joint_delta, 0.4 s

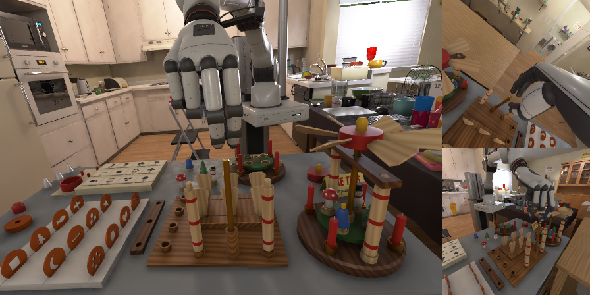R joints 34 49 49 6 53 -45, 797 -400 259, 6 -1 -100, 98 -20 6, 26, tips 22 43 176, 33 90 178, 9 90 178, -14 57 94, -30 55 85. Torso joints 540. Base. Camera 1154 -481 371, -92 19 -35, 23 97 -8

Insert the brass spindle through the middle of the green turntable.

R498533505537441497501t500500500m500501500r500500500l500500500 B500500500
